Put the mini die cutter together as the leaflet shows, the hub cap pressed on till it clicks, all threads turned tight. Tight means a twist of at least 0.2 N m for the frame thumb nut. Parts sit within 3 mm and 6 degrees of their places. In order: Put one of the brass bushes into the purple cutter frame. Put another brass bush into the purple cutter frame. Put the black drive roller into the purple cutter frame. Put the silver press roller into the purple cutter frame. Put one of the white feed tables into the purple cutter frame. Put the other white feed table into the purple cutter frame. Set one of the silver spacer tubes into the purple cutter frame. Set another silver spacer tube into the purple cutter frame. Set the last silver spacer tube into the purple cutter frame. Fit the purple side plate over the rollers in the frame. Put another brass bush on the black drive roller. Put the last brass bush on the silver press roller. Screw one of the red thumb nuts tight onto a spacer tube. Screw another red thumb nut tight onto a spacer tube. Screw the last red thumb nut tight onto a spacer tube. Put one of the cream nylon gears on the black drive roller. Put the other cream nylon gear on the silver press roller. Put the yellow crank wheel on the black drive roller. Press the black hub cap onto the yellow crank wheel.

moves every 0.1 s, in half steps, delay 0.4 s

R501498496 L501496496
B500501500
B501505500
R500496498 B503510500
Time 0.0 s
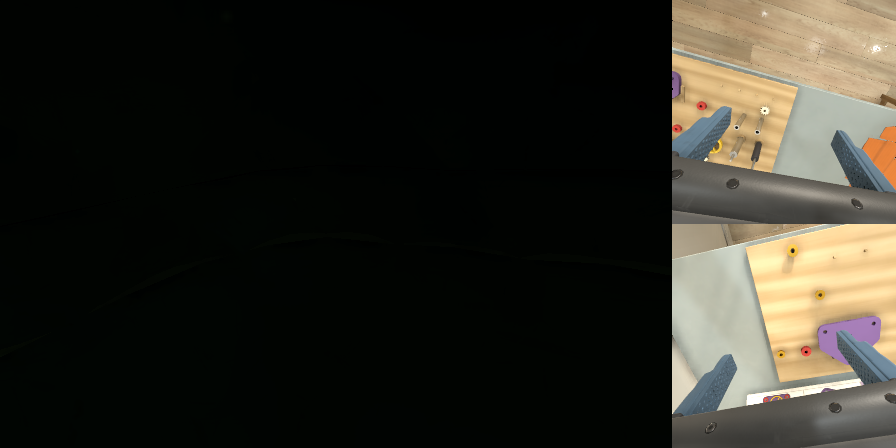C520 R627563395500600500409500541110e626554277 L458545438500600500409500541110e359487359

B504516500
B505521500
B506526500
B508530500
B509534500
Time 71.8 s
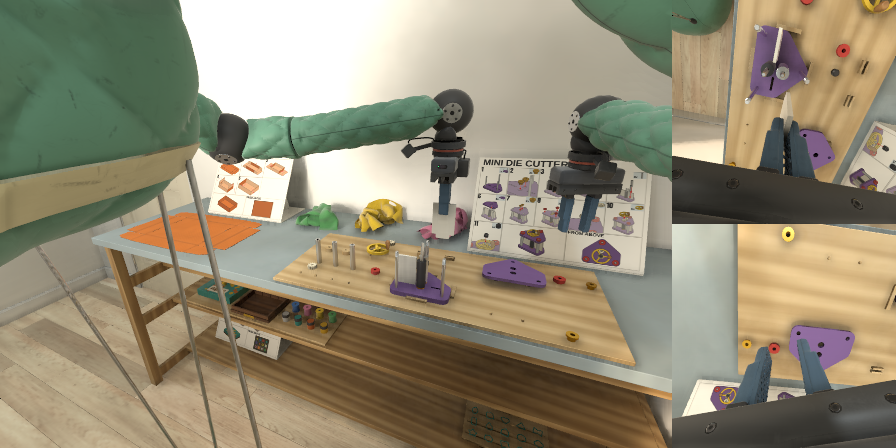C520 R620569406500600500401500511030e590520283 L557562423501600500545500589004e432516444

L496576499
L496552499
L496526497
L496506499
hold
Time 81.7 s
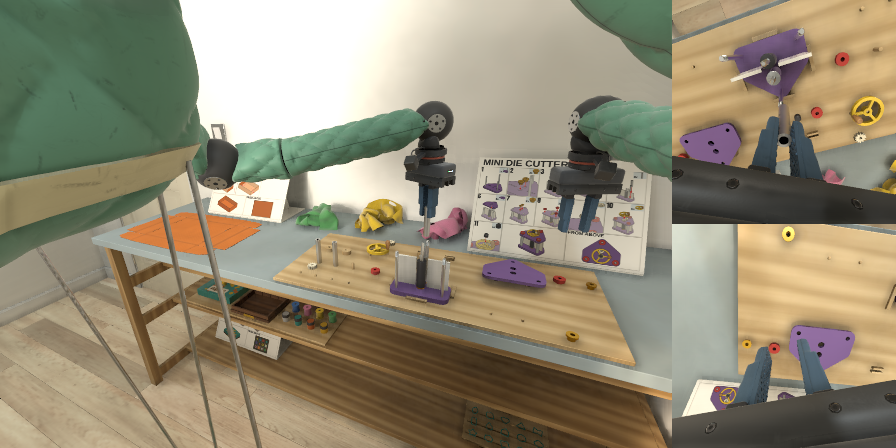C520 R620569406500600500401500511030e590520283 L553567435500600500445500584013e426529436

L498508498
L498518498
L496520499
L496514499
hold
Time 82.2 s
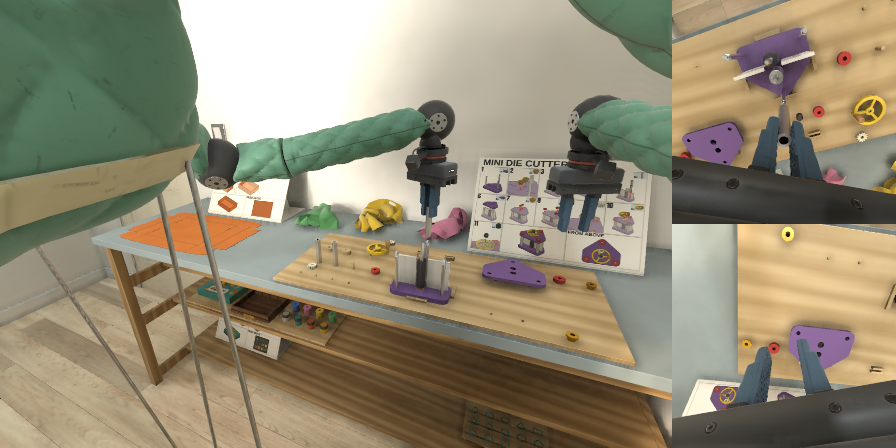C520 R620569407500600500401500511030e590520283 L553567435500600500445500584013e427529436

hold
hold
hold
L498518500
L498542500
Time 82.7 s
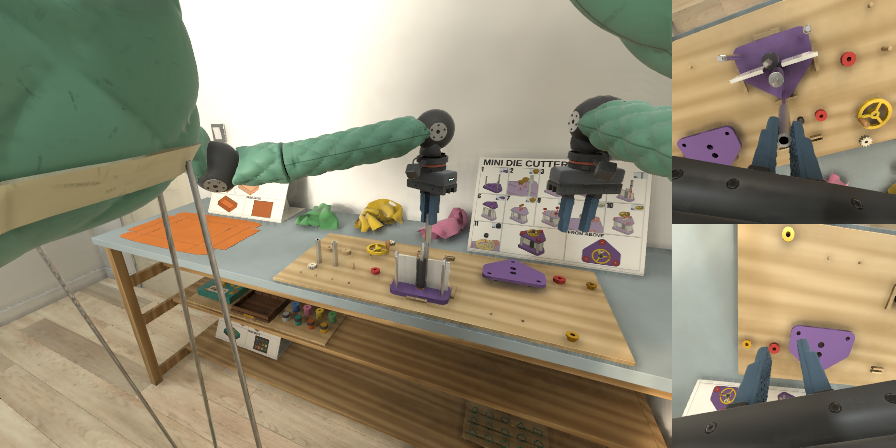C520 R620569406500600500401500511030e590520283 L553572435500600500445500584013e426530435

L496564497
L498570500
L498568500
L496558499
L496542497e515500489
L498528498
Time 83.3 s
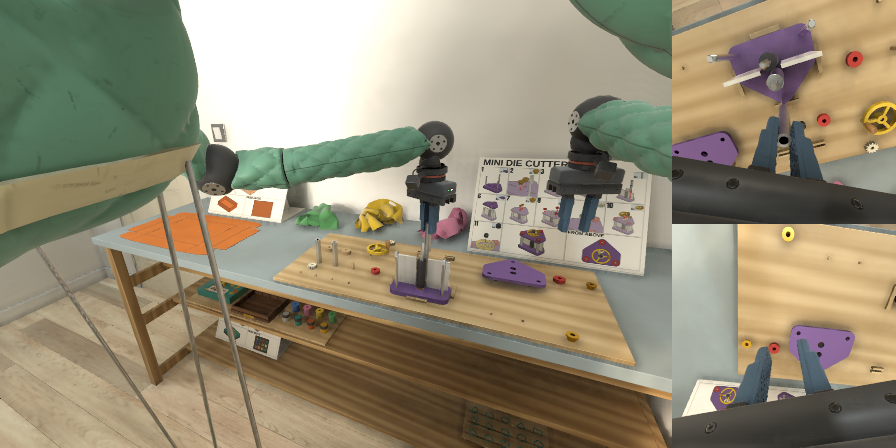C520 R620569406500600500401500511030e590520283 L553580435500600500445500584013e426532433

L498512500
hold
hold
L496498497500500500510
hold
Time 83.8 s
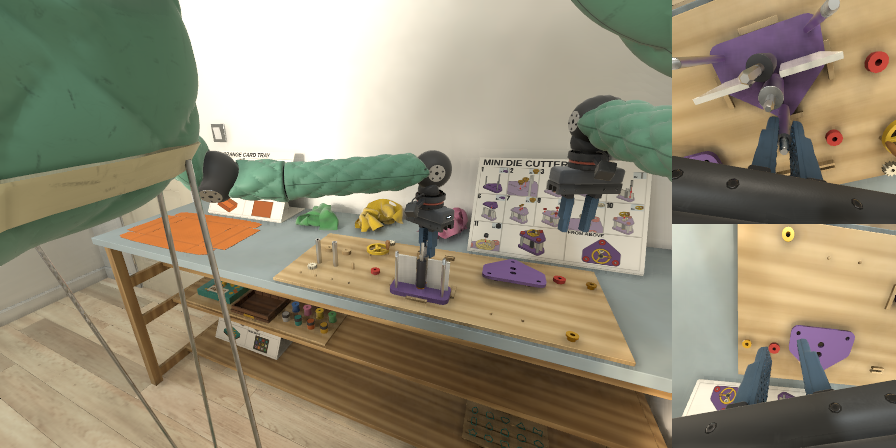C520 R620569406500600500401500511030e590520283 L553595435500600500445500584013e426535430

hold
L498496500
hold
hold
hold
L498466500
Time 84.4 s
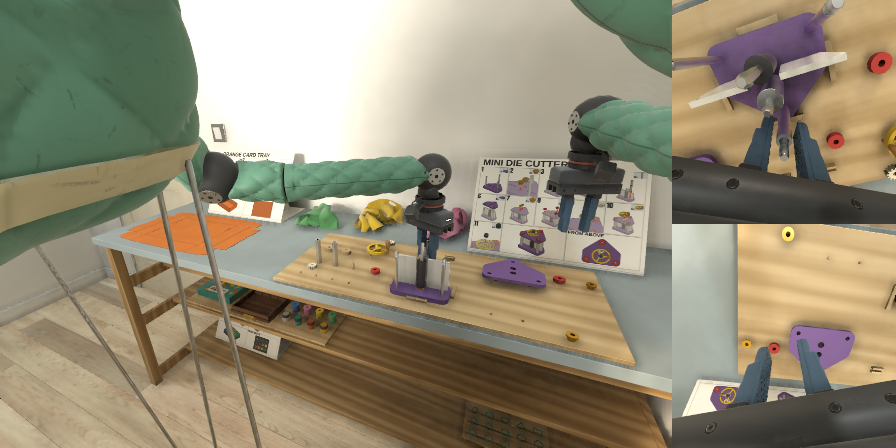C520 R620569406500600500401500511030e590520283 L553596435500600500445500584023e426535429

L496438499
L492428500500498500500
L485436503500496500500
L467454512500492500500
L447474522500488500500
L427494528500482500500e445512517
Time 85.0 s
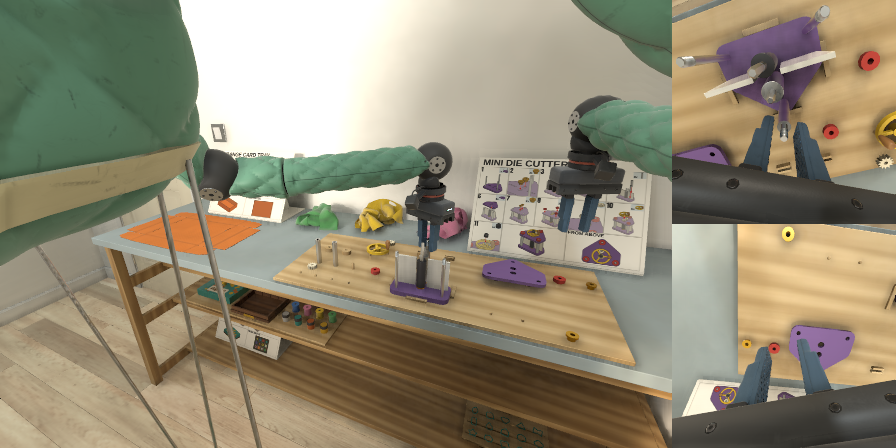C520 R620569406500600500401500511030e590520283 L553588435500600500445500583023e426534431

L414504533500478500507
L403510535500478500500
L403512533500478500500
L405512536500476500500
L407512534500476502500
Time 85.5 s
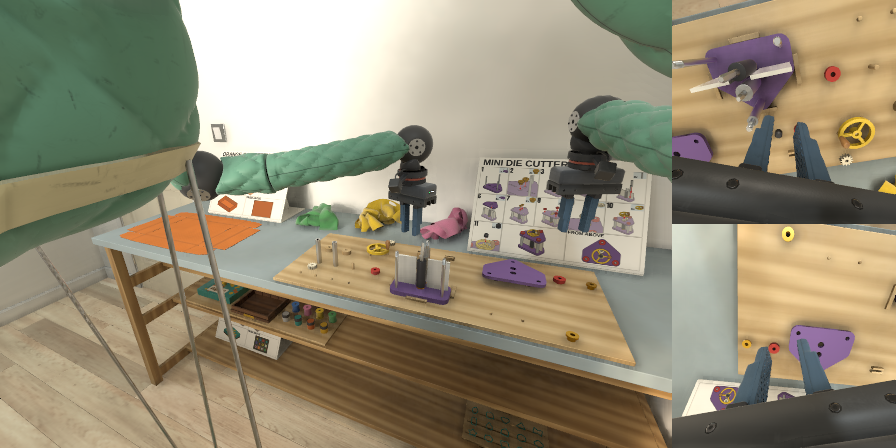C520 R620569407500600500401500511030e590520283 L540580440500600500436500577023e416535435

L405512536500476502500e428510504
L405512536500476500500e424508503
L412512533500478500500e431508500
L416512530500480500500
L434508523500484500500
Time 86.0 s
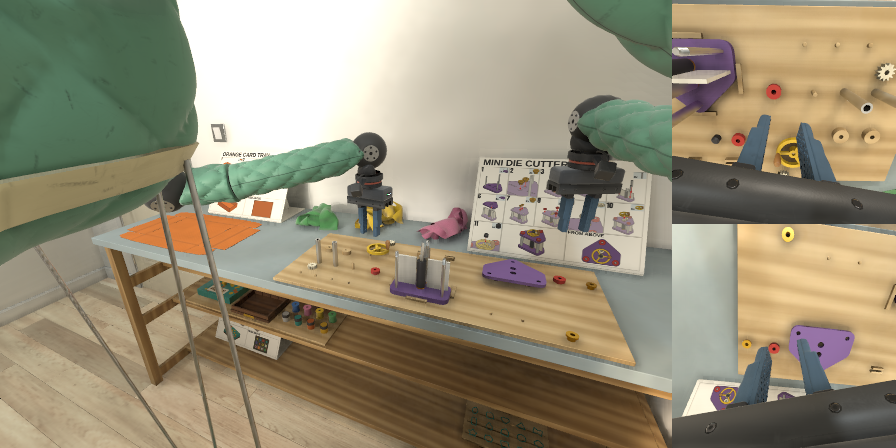C520 R620569406500600500401500511030e590520283 L516584450500600500421500561030e392542437

L454504517500490500500
L476500509500494500500
hold
hold
hold
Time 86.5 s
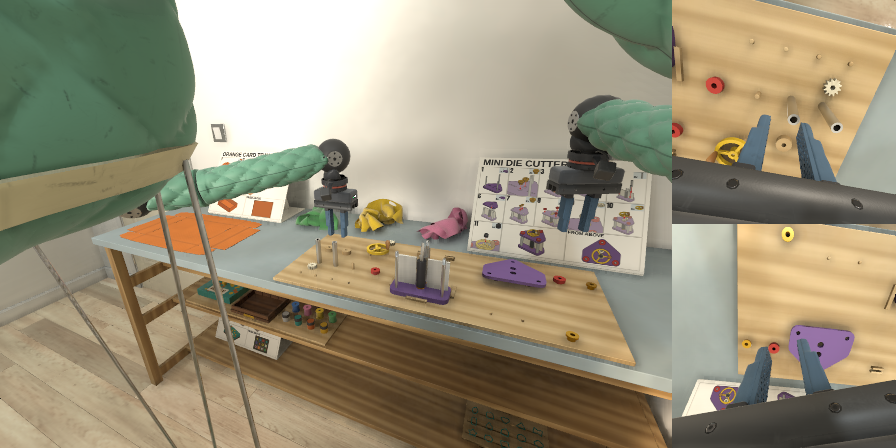C520 R620569406500600500401500511030e590520283 L495587458500600500411500546030e372544436

L496518497
L496536497
L498542498
L500534500
L498526500
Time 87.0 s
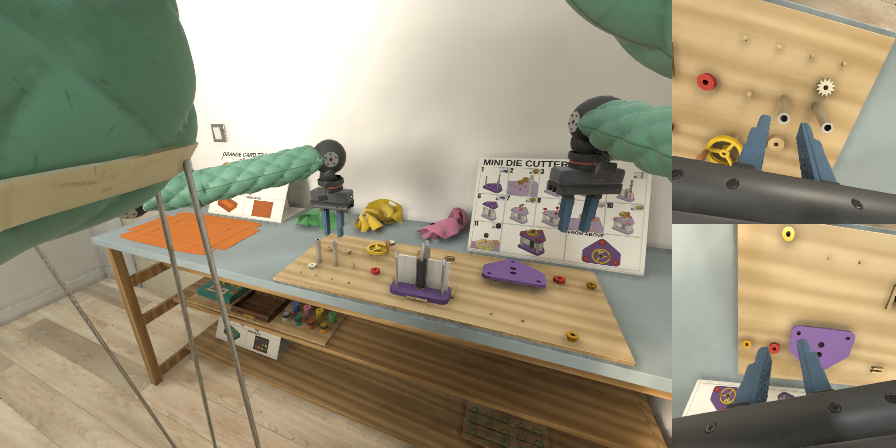C520 R620569407500600500401500511030e590520283 L494587459500600500410500544030e369544436

L496516499
L496508499
L496504499
hold
L498498498
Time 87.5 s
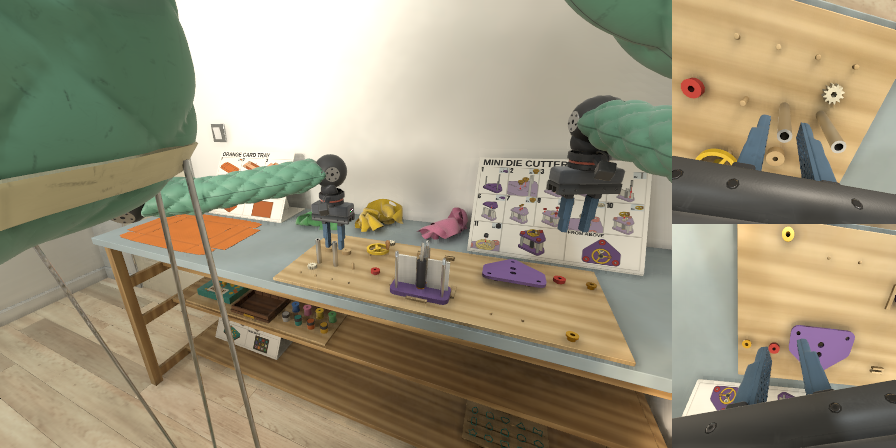C520 R620569406500600500401500511030e590520283 L494597459500600500410500545030e369546434

L498496498500500500470
hold
hold
hold
hold
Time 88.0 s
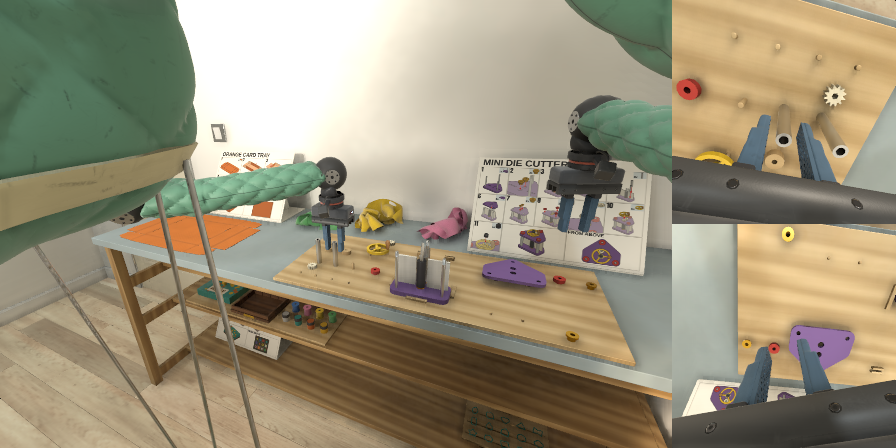C520 R620569406500600500401500511030e590520283 L494598459500600500410500545030e369547433

hold
L498488500
L498480500
L498476500
L498476498
L501468496
